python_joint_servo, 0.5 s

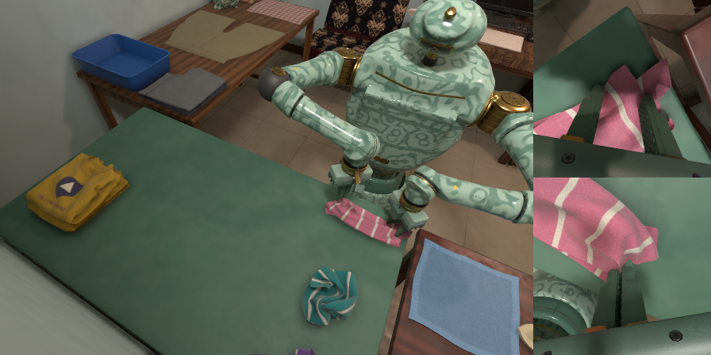R joints 118 26 -104 116 -113 92 20, 454 -71 824, 0 1 -100, 65 -76 0, 2. L joints 103 34 -98 119 112 -101 73, 451 111 774, 2 1 -100, 71 71 2, 37. Torso joints 169. Base. Camera 1053 -38 1541, -57 -29 -77, -49 87 3
right.servo_j([2.060, 0.451, -1.822, 2.019, -1.966, 1.602, 0.355])
right.gripper.move(0.002)
left.servo_j([1.796, 0.592, -1.704, 2.085, 1.951, -1.757, 1.266])
left.gripper.move(0.037)
torso.move(0.169)
base.move(0.000, 0.000, 0.000)

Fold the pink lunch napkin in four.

right.servo_j([2.061, 0.451, -1.822, 2.018, -1.966, 1.603, 0.354])
right.gripper.move(0.005)
left.servo_j([1.791, 0.594, -1.706, 2.079, 1.955, -1.756, 1.258])
left.gripper.move(0.032)
base.move(0.000, 0.000, -0.001)
